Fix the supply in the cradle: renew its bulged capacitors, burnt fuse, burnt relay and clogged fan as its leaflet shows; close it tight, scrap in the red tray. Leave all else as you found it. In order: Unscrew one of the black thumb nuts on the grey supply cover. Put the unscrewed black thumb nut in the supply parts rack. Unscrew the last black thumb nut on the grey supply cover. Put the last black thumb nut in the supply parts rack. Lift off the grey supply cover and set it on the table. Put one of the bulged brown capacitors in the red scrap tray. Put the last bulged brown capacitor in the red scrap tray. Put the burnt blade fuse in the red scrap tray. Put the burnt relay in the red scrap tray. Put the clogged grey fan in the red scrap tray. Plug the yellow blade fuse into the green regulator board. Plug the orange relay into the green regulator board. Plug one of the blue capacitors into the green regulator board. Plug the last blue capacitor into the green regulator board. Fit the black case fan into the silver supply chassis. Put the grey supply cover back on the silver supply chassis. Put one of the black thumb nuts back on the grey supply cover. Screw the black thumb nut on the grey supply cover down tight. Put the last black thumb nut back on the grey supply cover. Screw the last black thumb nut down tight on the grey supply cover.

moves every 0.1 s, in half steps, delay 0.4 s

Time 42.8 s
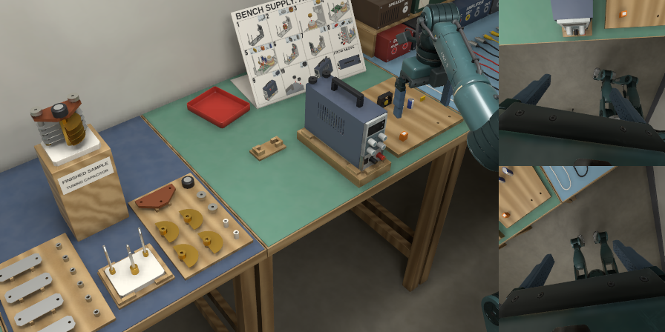C542 R680683552500600500595500532110e748661555 L585688500500600500594500533110e595651428

hold
E490505
E465517
E432532
E401547
E383556
E381557
E397549
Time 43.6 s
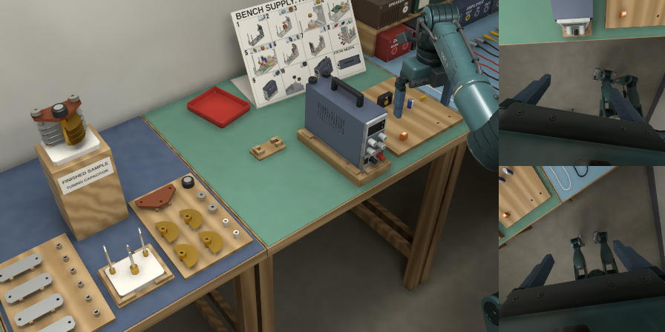C542 R680683552500600500595500532110e748661555 L585688500500600500594500533110e595651428

E429534
hold
hold
hold
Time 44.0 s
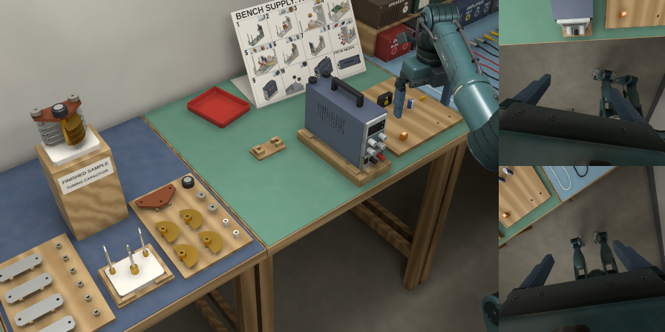C542 R680683552500600500595500532110e748661555 L585688500500600500594500533110e595651428

hold
hold
hold
hold
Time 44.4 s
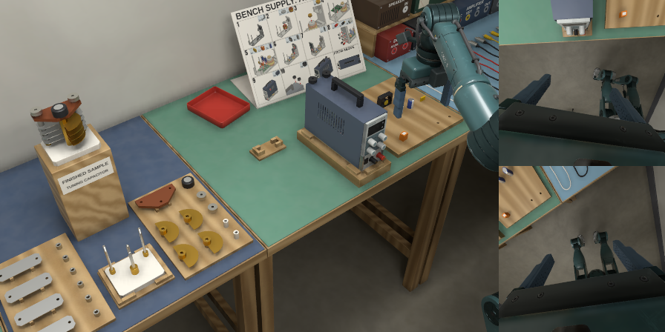C542 R680683552500600500595500532110e748661555 L585688500500600500594500533110e595651428

B500501500
B501503501
B502507503
B503511505
B504514506
B505517507
B505520508
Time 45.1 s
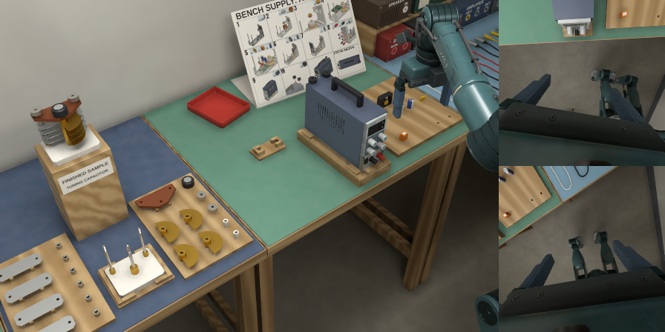C542 R679683552500600500594500533110e747661555 L584687500500600500594500533110e595651428

B506524510
B507526511
B507529512
B508531513
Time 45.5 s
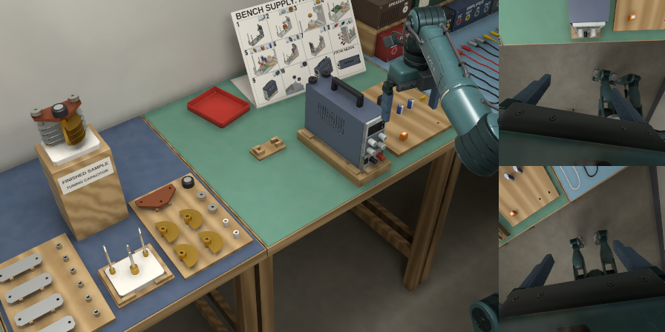C542 R669683550500600500594500535110e736661555 L575688496500600500594500535110e587651424

B508533513
B509534514
B509535515
B510537516
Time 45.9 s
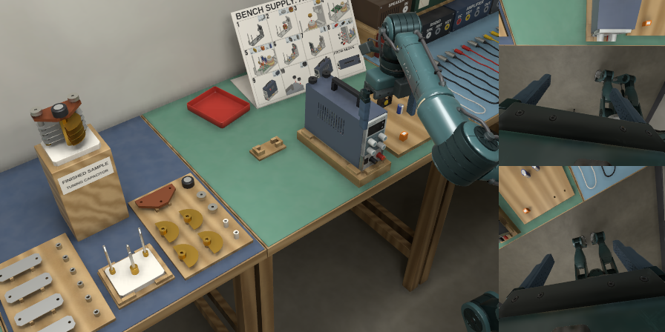C542 R652683547500600500592500538110e719661555 L561688489500600500592500539110e575651418

B510538516
B510538516
B509538516
B509539515
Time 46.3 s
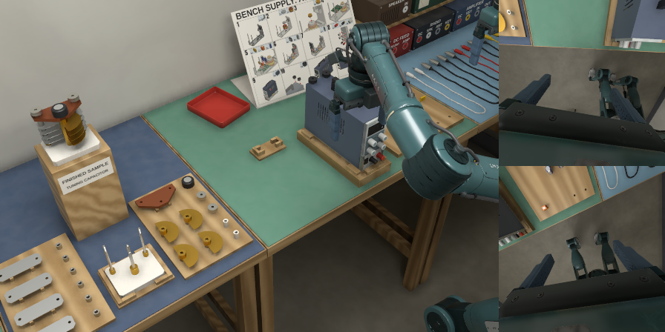C542 R632683543500600500591500542110e699661553 L543687481500600500590500543110e561651410

B510538515
B510537515
B509536515
B509534515
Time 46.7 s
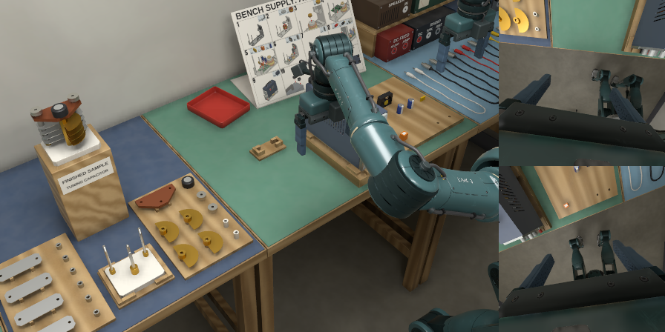C542 R610683537500600500588500547110e677661550 L525688470500600500588500547110e546651401

B508533514
B508531513
B507528512
B507526511
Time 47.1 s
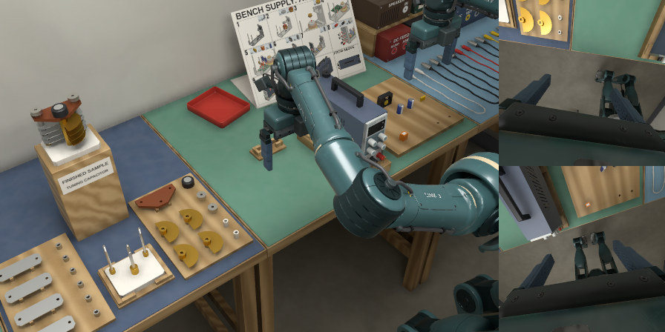C542 R590683530500600500586500551110e656661547 L507688460500600500586500551110e532651392

B506523509
B506521508
B505517507
B504514506
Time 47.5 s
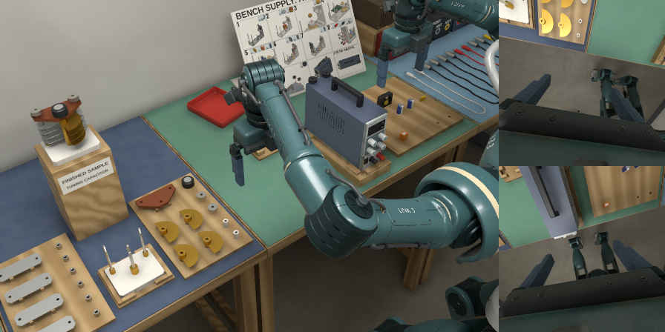C542 R574683524500600500584500554110e639661543 L494688451500600500584500554110e522651383

B502511505
B502508503
hold
B504501501
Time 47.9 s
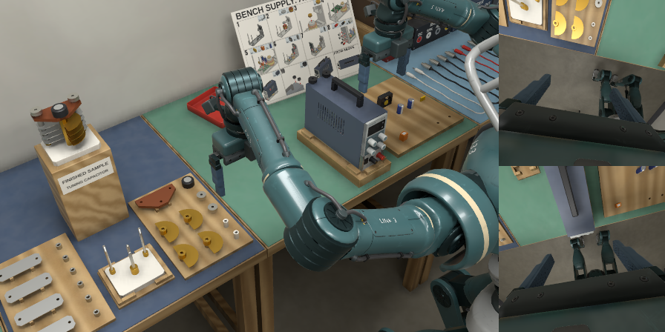C542 R565683520500600500583500556110e629661541 L486688445500600500583500556110e515651378

B515500501
B531500500
B545500500
B553500501
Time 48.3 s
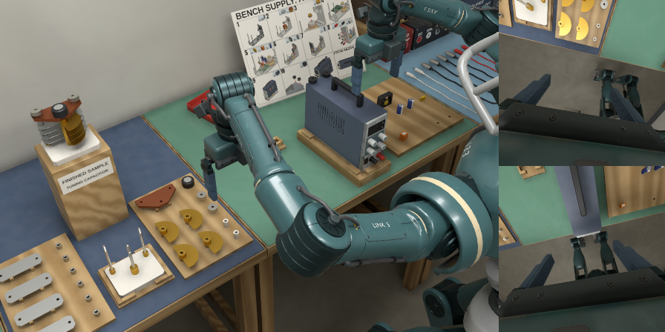C542 R562683519500600500583500556110e626661541 L484688444500600500582500557110e513651377

B554500501
B548500501
B538500501
B523500500
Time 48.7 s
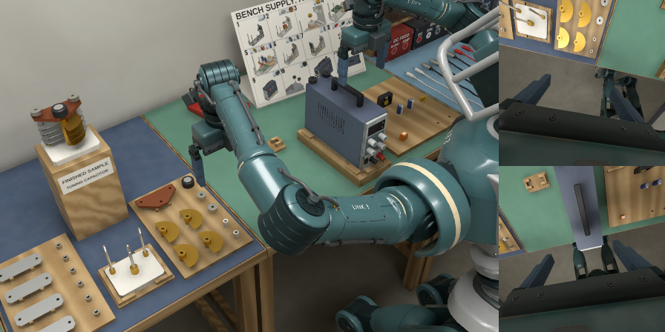C542 R552683534500600500582500557110e616661555 L474688459500600500582500557110e503651392

B508500500
hold
hold
hold
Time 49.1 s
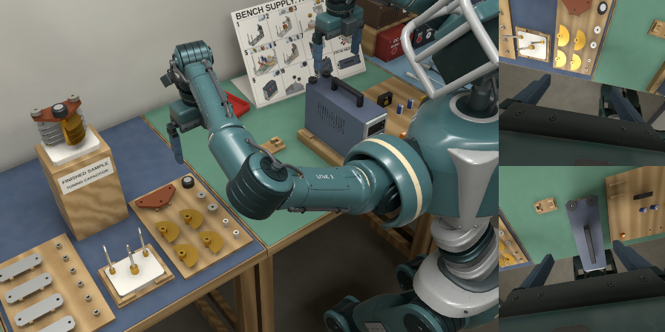C542 R541683549500600500582500557110e606661569 L464688473500600500582500557110e494651406

hold
hold
hold
R498506506500500500493
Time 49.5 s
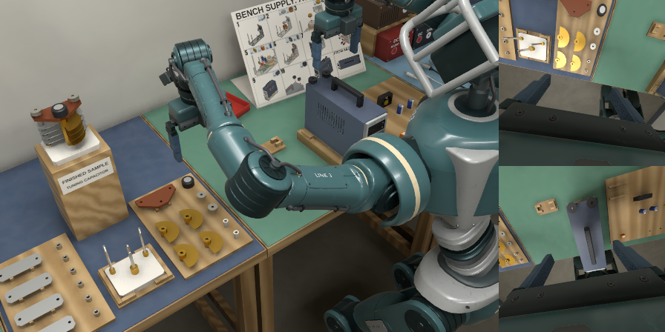C542 R542683548500600500582500557110e606661569 L464688472500600500582500557110e494651406

R497512515500500500480e508496503
R496516527e514490505
R494520533500500500476e517490504
R497526537e517492507
R499532540500500500477e520494509
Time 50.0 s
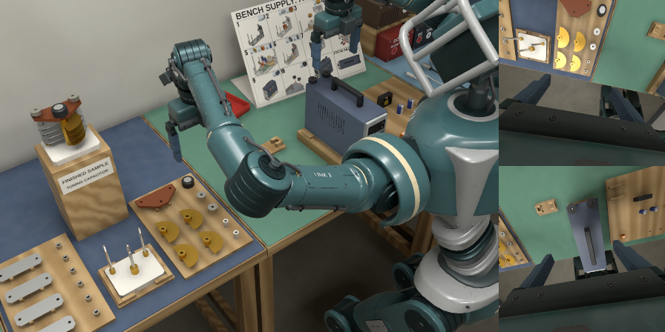C542 R542684549500600500582500557103e607661570 L464688472500600500582500557110e494651406

R498534545e519496508
R496532548500500500479e514500507
R495530543
R496530534502500501489
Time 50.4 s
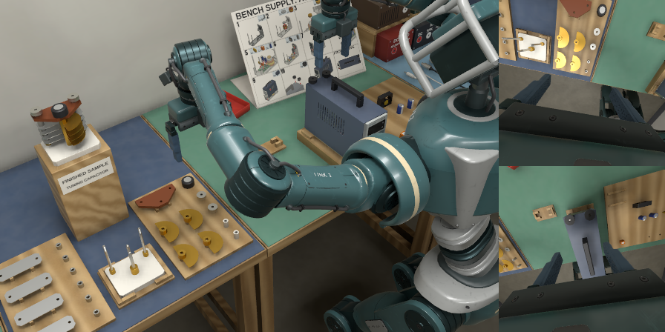C542 R541689556500600500582500557070e611659571 L464688472500600500582500557110e494651406

R496524527
R496516519500500500500
hold
R501502503
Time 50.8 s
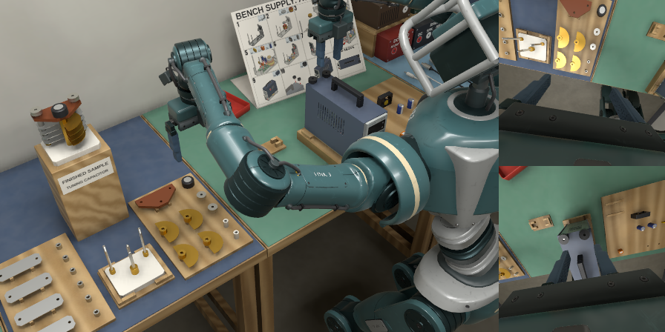C542 R540696566500600500582500557040e612661573 L464688472500600500582500557110e494651406

hold
R500500500
R500500500500500500503
R500506500
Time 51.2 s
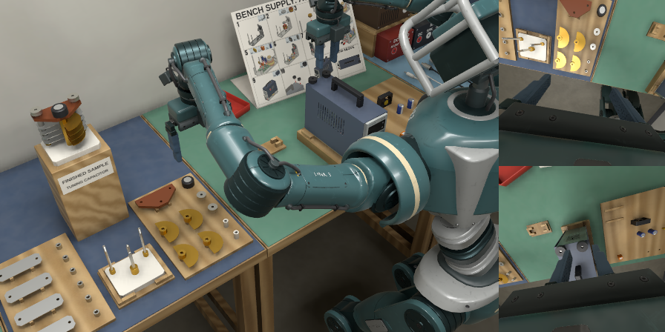C542 R540699569500600500582500557038e612662573 L464688472500600500582500557110e494651406

R500510500500500500495
R500512500
R501510498
R501510498
R501512498
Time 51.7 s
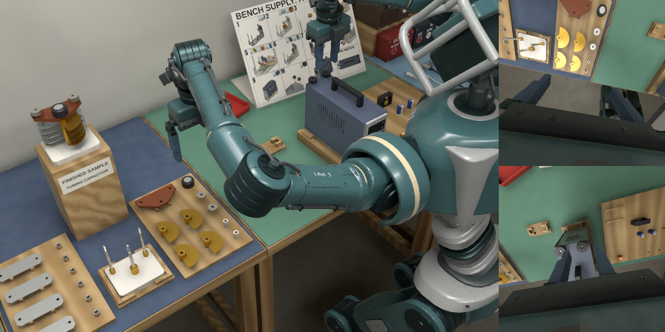C542 R540700569500600500582500557040e612662574 L464688472500600500582500557110e494651406

R501512498
R500512500500500500503
R500512500
R501512498
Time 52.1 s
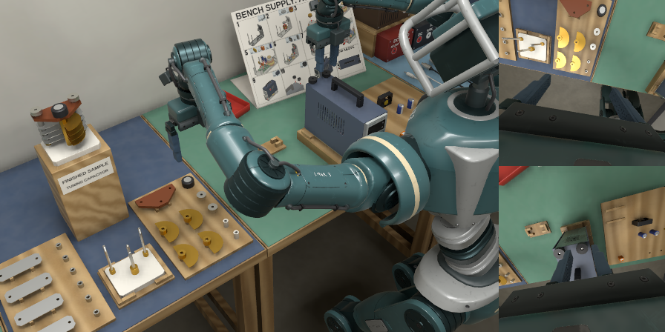C542 R540702569500600500582500557036e613664574 L464688472500600500582500557110e494651406

R501510498500500500495
R501510498500500500494
R503512499
R502512501
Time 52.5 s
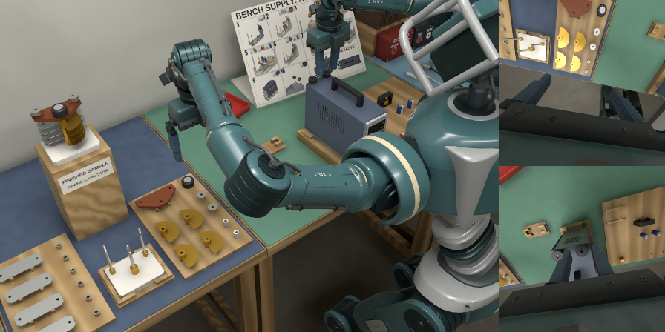C542 R540705569500600500582500557039e613665575 L464688472500600500582500557110e494651406

R500508500
hold
hold
R500500500500500500496
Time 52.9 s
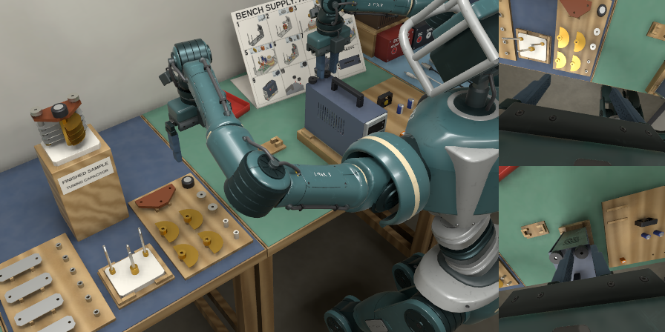C542 R540707569500600500582500557033e614666576 L464688472500600500582500557110e494651406

hold
R500500500500500500496
R500500500500500500496
R500500500500500500496
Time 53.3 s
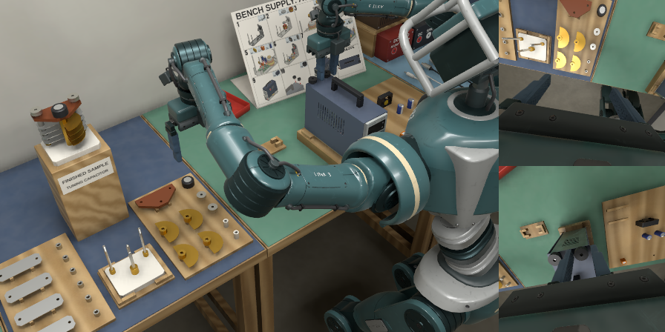C542 R540708569500600500582500557033e614666576 L464688472500600500582500557110e494651406

R500500500500500500496
hold
R502500501500500500496
hold
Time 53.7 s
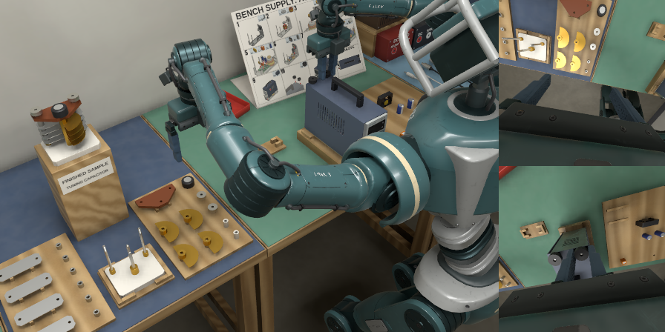C542 R540708568500600500582500557024e614666576 L464688472500600500582500557110e494651406

R500500500500500500505
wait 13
R500500500500496500500
R500500500500484500500
R500500500500472500500
R500500500500468500500
R500500500500468500500
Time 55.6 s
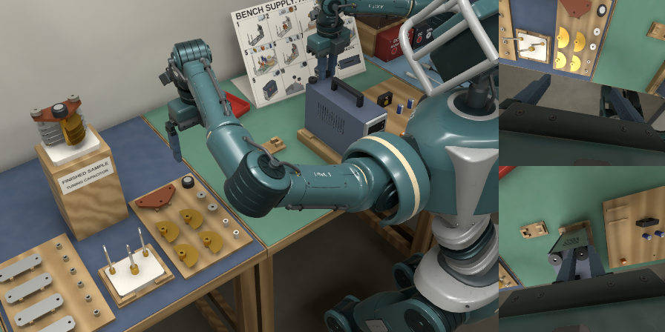C542 R540708569500600500582500557023e614666576 L464688472500600500582500557110e494651406

R500500500500470500500
R500500500500470500500
R500500500500468500500
R500500500500468500500
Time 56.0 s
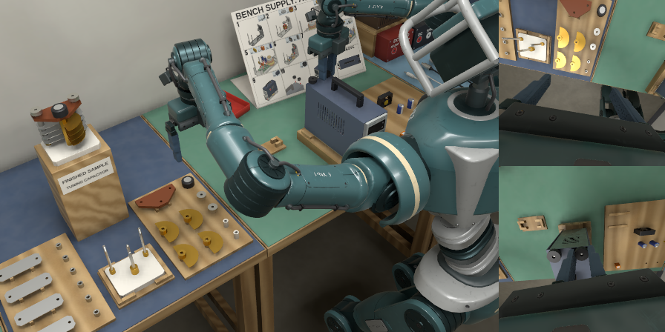C542 R540708569500600500569500572023e614667576 L464688472500600500582500557110e494651406

R500500500500474500500
hold
hold
R500500500500500500514
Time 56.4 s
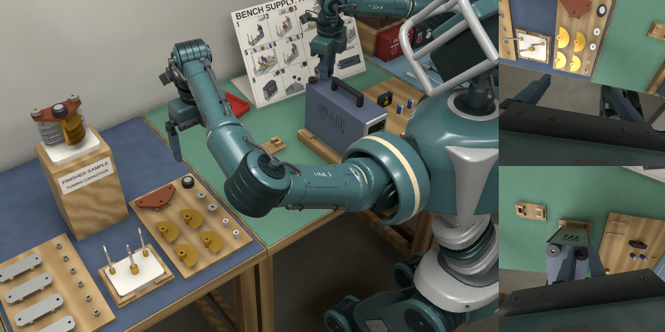C542 R540708569500600500550500586023e613668576 L464688472500600500582500557110e494651406

hold
hold
hold
hold
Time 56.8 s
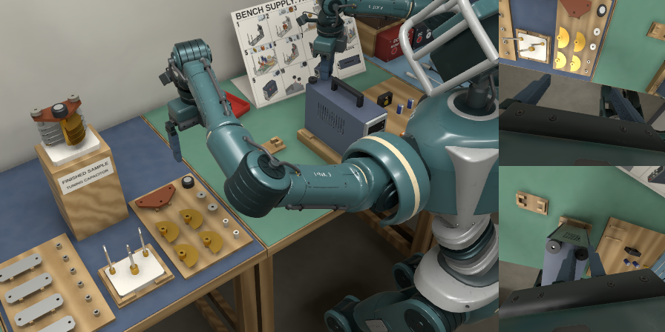C542 R540708569500600500543500590023e613668576 L464688472500600500582500557110e494651406

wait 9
R500500500500510500500
R500500500500534500500
R500500500500552500500
R500500500500560500500
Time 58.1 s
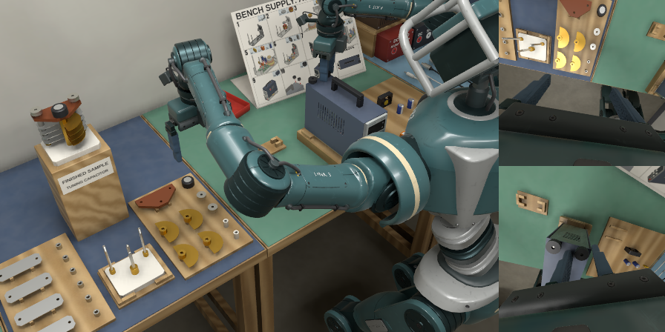C542 R540708569500600500543500590037e613668576 L464688472500600500582500557110e494651406

R500500500500562500500
R500500500500560500500
R498500499500560500500
R498500499500560500500
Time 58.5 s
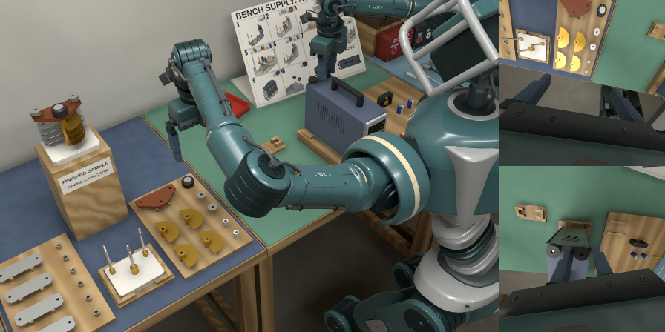C542 R540708569500600500567500575037e614667576 L464688472500600500582500557110e494651406

R500500500500560500500
R500500500500560500500
R500500500500562500500
R500500500500562500500
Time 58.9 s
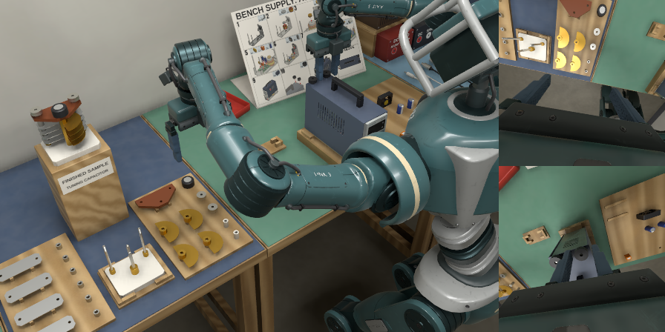C542 R540708569500600500593500536037e613666576 L464688472500600500582500557110e494651406

R500500500500560500500
R500500500500560500500
R500500500500560500500
R500500500502560501500
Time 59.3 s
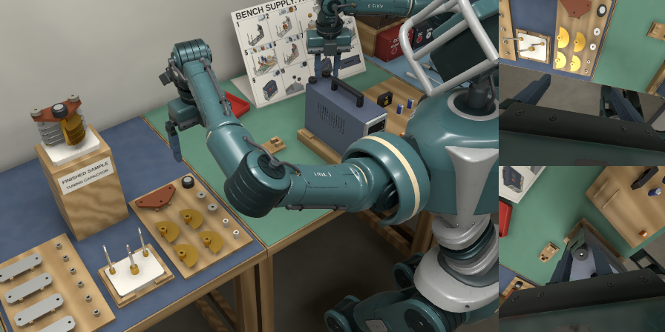C542 R540708569500600500600500491037e614665575 L464688472500600500582500557110e494651406

R501500498502560501500
R501500498500560500500
R500500500500562500500
R499500502500562500500
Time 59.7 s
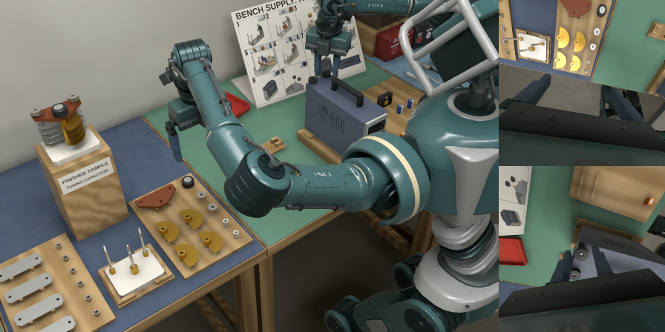C542 R540708569500600500588500452037e614664575 L464688472500600500582500557110e494651406

R500500500500560500500
R500500500500560500500
R500500500500560500500
R500500500500560500500
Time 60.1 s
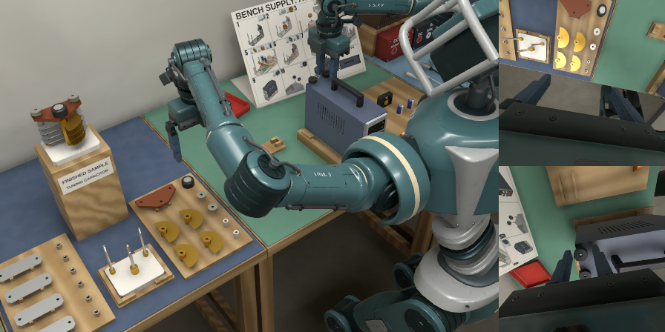C542 R540708569500600500557500418037e614663575 L464688472500600500582500557110e494651406

R500500500500560500500
R500500500500560500500
R500500500500560500500
R500500500500552500500
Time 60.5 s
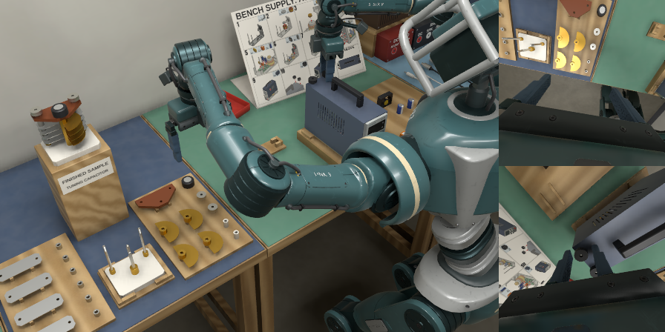C542 R540708569500600500508500400037e614661574 L464688472500600500582500557110e494651406

R500500500500528500500
hold
hold
hold
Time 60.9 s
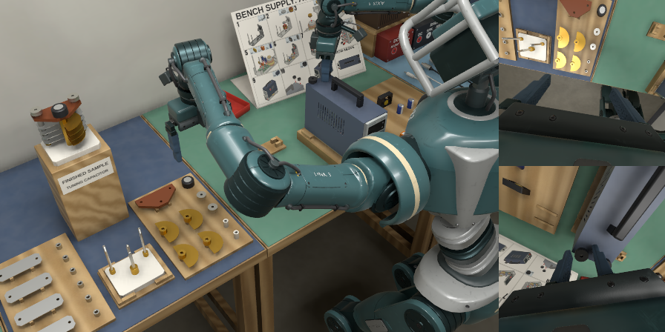C542 R540708569500600500464500407037e615660574 L464688472500600500582500557110e494651406

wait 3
R500500500500500500496
hold
R500500500500500500496
R500500500500500500496
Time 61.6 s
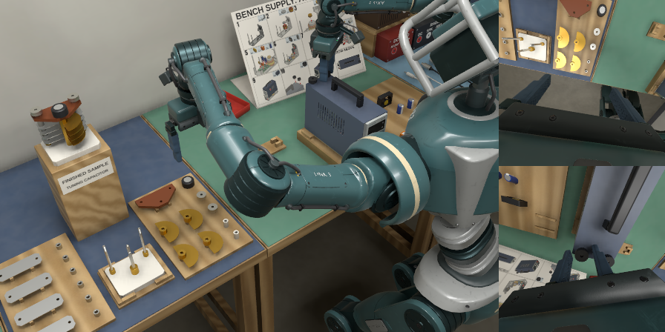C542 R540708569500600500457500410037e615660574 L464688472500600500582500557110e494651406

hold
R500500500500500500496
hold
R500500500500500500496
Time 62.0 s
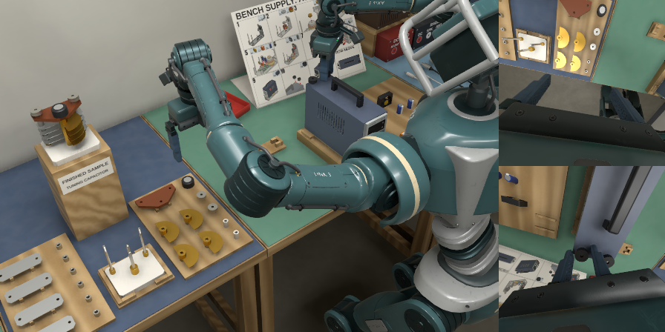C542 R540708569500600500457500410029e615660574 L464688472500600500582500557110e494651406

hold
R500500500500500500496
hold
R500500500500500500496
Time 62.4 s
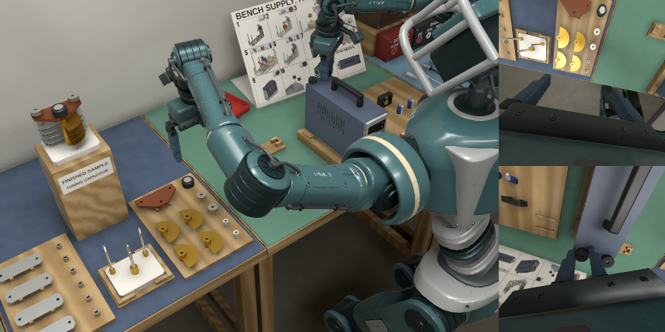C542 R540708569500600500457500410024e615660574 L464688472500600500582500557110e494651406

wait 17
R500500500500488500500
R500500500500456500500
R498500499500432500500
R498500499500422500500
R498500499500420500500
R500500500500422500500
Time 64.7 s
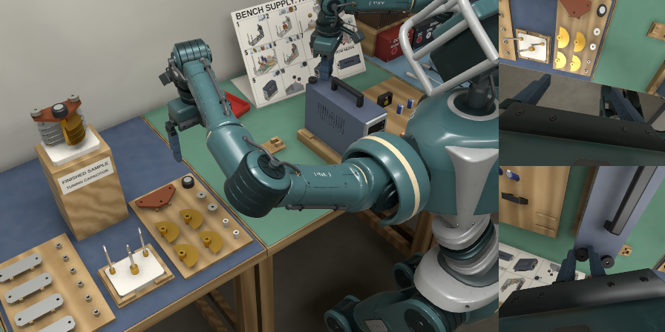C542 R540708569500600500471500404023e615660574 L464688472500600500582500557110e494651406

R500500500499422502500
R499498497500422500500
R501498498500422500500
R500498500500420500500
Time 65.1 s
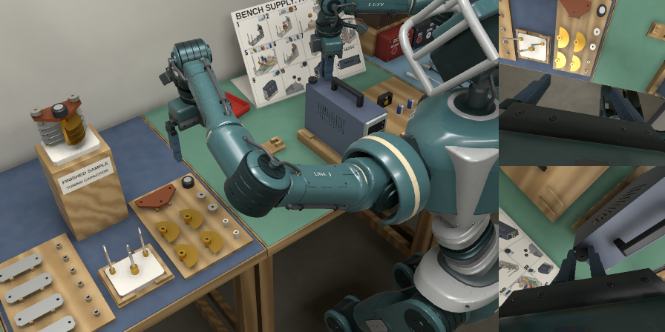C542 R540708569500600500529500404023e614663575 L464688472500600500582500557110e494651406

R500498500498420499500
R500498500498422499500
R500498500500422500500
R500498500500422500500
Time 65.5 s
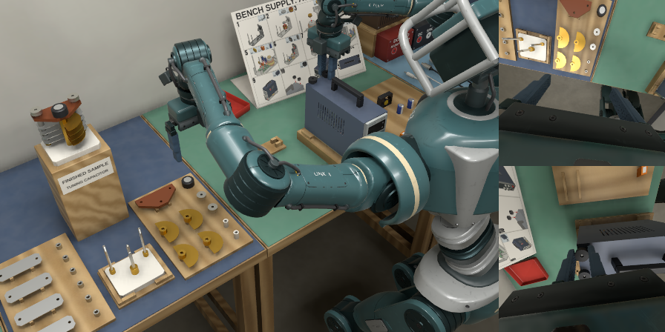C542 R540708569500600501578500437023e614665576 L464688472500600500582500557110e494651406

R500498500500422500500
R500498500500422500500
R500498500500422500500
R500498500500422500500
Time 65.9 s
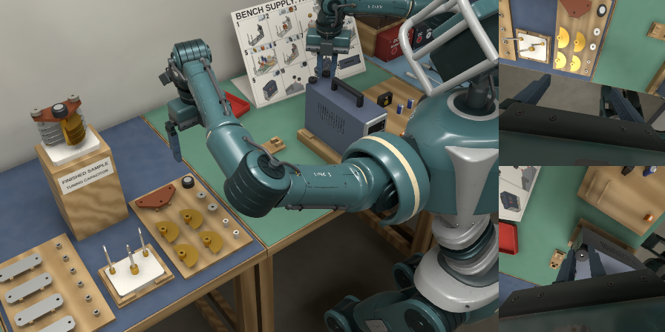C542 R540708569500600500600500492023e613667576 L464688472500600500582500557110e494651406

R500498500500422500500
R501498498500422500500
R501498498500420500500
R501498498500434500500
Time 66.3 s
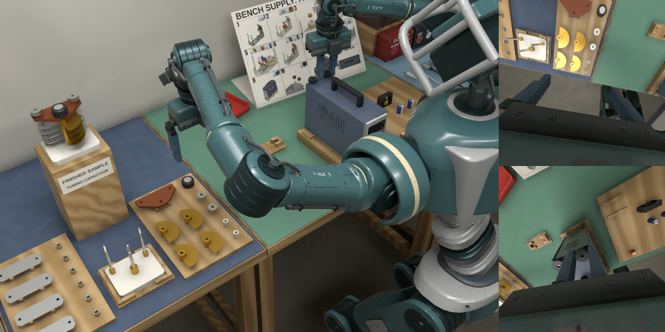C542 R540708569500600500587500549023e613669576 L464688472500600500582500557110e494651406

R500498500500464500500
hold
hold
R500500500500500500500
